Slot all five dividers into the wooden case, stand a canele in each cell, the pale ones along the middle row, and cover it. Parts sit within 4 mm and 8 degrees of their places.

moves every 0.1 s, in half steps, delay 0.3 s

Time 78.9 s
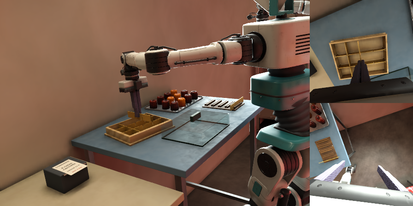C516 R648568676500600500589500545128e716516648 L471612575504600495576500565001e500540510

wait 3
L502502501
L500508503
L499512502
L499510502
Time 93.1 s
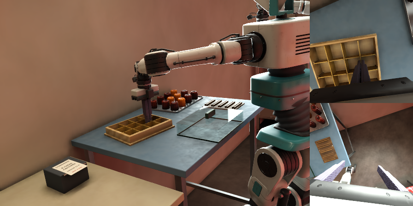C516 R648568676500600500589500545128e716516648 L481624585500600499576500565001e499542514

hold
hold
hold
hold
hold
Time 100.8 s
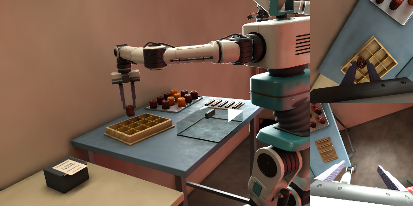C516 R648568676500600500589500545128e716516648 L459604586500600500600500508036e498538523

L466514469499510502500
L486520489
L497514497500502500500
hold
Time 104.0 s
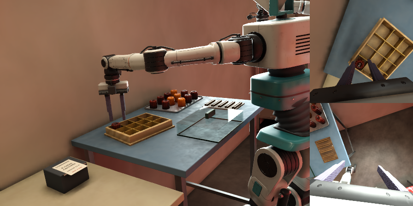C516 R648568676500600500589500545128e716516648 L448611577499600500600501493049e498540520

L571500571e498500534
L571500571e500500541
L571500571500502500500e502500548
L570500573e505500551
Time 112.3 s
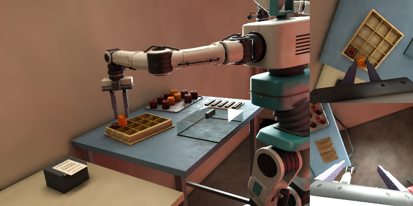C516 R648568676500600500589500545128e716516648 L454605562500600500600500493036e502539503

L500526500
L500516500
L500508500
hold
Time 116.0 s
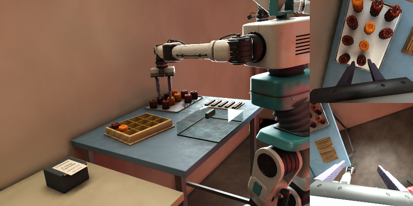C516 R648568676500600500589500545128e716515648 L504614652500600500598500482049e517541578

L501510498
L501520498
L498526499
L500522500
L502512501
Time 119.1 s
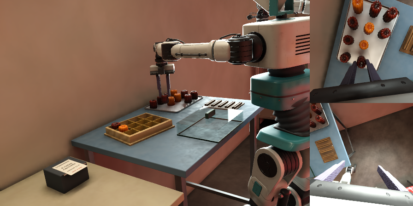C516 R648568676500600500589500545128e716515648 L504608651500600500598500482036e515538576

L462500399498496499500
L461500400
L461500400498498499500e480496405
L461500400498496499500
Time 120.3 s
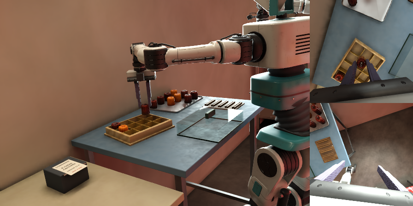C516 R648568676500600500589500545128e716515648 L478603587500600500599500489036e499538514

L463500407
L467500418499498502500
L477502443
L487502469500498500500
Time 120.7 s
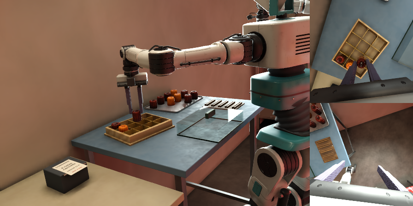C516 R648568676500600500589500545128e716515648 L469603564500600500600500491036e504539498

L493502486
hold
hold
hold
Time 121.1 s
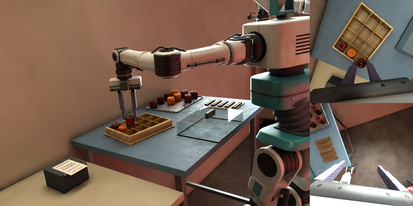C516 R648568676500600500589500545128e716515648 L464604551500600500600500492036e508539490

hold
L502508501
L502520501
L500534500
L499544502
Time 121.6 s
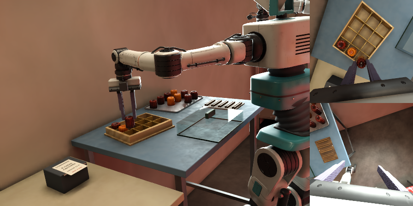C516 R648568676500600500589500545128e716515648 L463604551500600500600500493036e508539490

L500544500
L500538500
L500528500500500500500
L500518500
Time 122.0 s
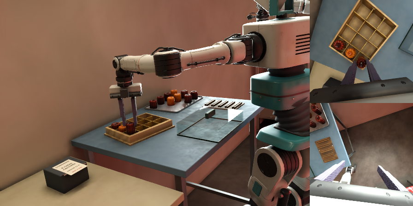C516 R648568676500600500589500545128e716515648 L463612551500600500600500493036e507539490

L500508500
hold
hold
L502500501500500500513
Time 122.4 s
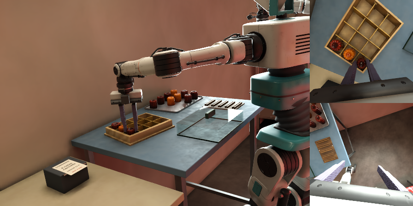C516 R648568676500600500589500545128e716515648 L463618551500600500600500493036e507540490

hold
L500500500
hold
hold
hold
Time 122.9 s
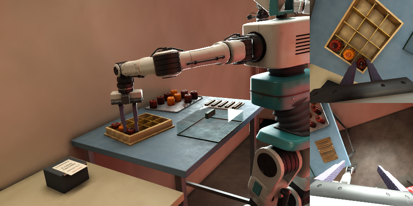C516 R648568676500600500589500545128e716515648 L464618551500600500600500493049e507540490

L500494500
L500482500
L507470511
L519462531
L531468554
L544486572
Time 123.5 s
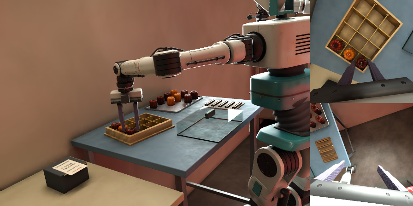C516 R648568676500600500589500545128e716515648 L463617551500600500600500493049e507539490

L552498584500498500500
L554500589
L552500587500498500500
Re500502500 L554500586e481492564
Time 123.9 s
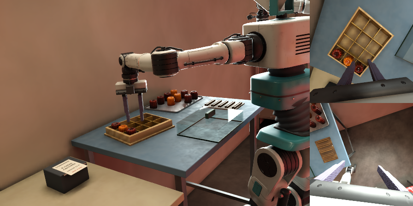C516 R648568676500600500589500545128e716515648 L469610559500600500600500493049e505539495

L554500586
L552498587501498498500
L555502587
L552502587
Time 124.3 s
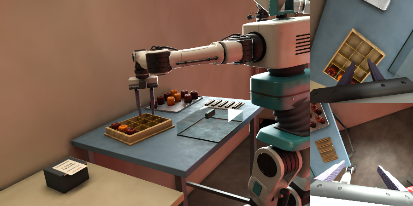C516 R648568676500600500589500545128e716515648 L482610581500600499600500495049e500539509

L552500587
L552500587502498501500
L552500587e510494586
L554500586e516490588
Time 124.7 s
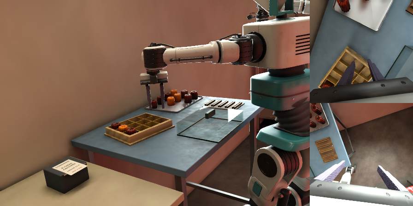C516 R648568676500600500589500545128e716515648 L494610601500600499600500496049e498538526

L554500586
L552500587501498498500
L552500587
L552500587502498501500
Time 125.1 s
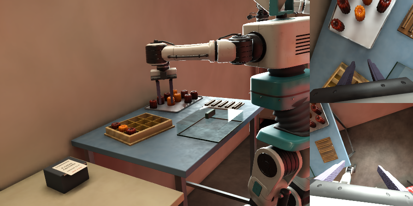C516 R648568676500600500589500545128e716515648 L506610620500600499600500496049e500537546

L555500587
L555500587
L552500587
L552500587502498501500
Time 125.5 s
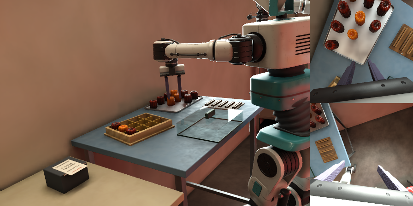C516 R648568676500600500589500545128e716515648 L518610640500600499600500498049e508537566

L551502583
L544504575
L532510555503500500500
L516518528
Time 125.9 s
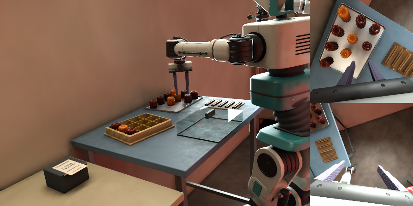C516 R648568676500600500589500545128e716515648 L531610659500600499600500499049e523539585

L502518510
hold
hold
hold
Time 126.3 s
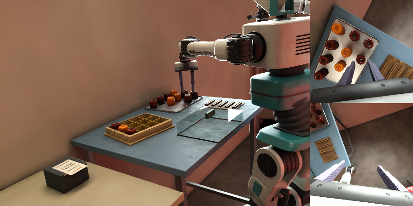C516 R648568676500600500589500545128e716515648 L538612671500600499600500499049e538541596

hold
hold
L499512502
L499522502
L499526502
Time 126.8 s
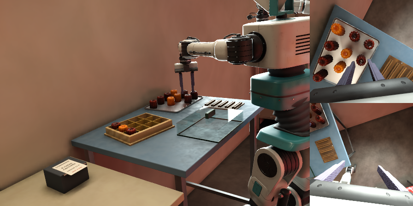C516 R648568676500600500589500545128e716515648 L538614671500600500600500499049e538541596

L499522502500498500500
L499512502
L500504500
hold
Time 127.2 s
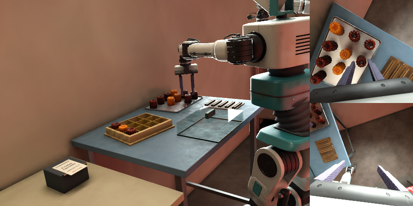C516 R648568676500600500589500545128e716515648 L538618671500600500600500499049e539544596

L500500500500500500493
hold
hold
hold
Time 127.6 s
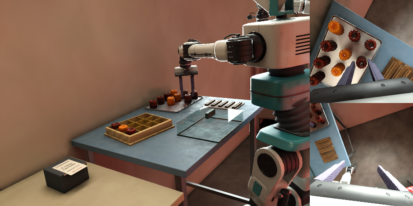C516 R648568676500600500589500545128e716515648 L538619671500600500600500500049e540544597

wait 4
L500500500500500500493
hold
hold
hold
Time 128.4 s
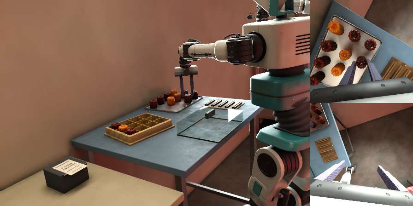C516 R648568676500600500589500545128e716515648 L538619672500600500600500500042e540544597

hold
hold
hold
L500488500
L500470500
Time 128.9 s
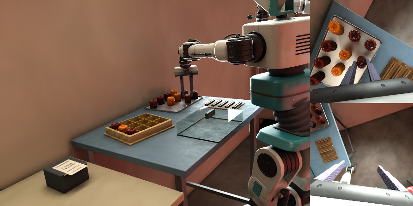C516 R648568676500600500589500545128e716515648 L538619672500600500600500500037e540544597

L498442499
L492426491
L467440465500502500500
L443466437
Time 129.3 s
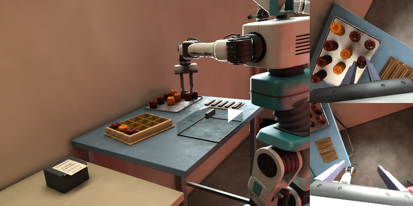C516 R648568676500600500589500545128e716515648 L538615671500600500600500500036e540543597

L429486423
L427496419498502499500
L428500420
L428500420498502499500
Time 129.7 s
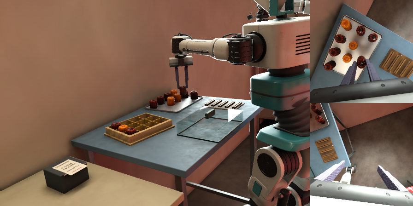C516 R648568676500600500589500545128e716515648 L529603662500600501600500499036e527536589

L426500421
L426500421
L428500420499502502500
L428500420e470492423
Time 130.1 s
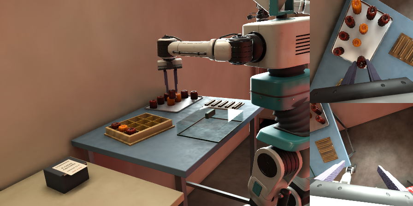C516 R648568676500600500589500545128e716515648 L512603644500600500600500498036e511535571

L427500422498502499500
L427500422
L428500420500502500500
L428500420499502502500
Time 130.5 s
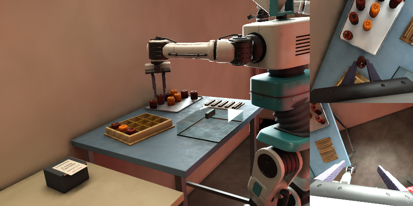C516 R648568676500600500589500545128e716515648 L496604626499600500600501497036e502535553

L427498422
L427498422498502499500
L426500421
L427500422
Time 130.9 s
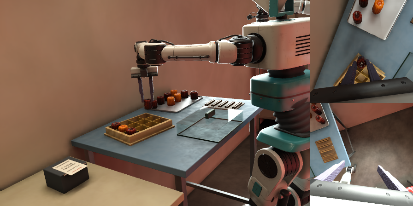C516 R648568676500600500589500545128e716516648 L480603609500600500600500495036e498536537

L433500427499502502500
L441500436e503494468
L459502453
L476504472
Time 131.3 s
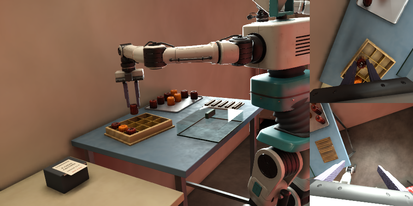C516 R648568676500600500589500545128e716516648 L463603591501600500600499494036e498537526

L489504488
hold
hold
hold
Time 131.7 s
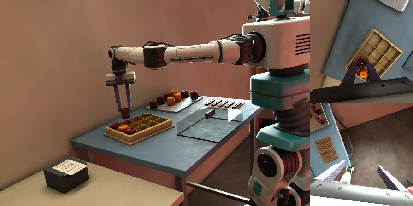C516 R648568676500600500589500545128e716515648 L456604582500600500600500493036e498537521

hold
L502508501
L500518503
L499534502
L500546500
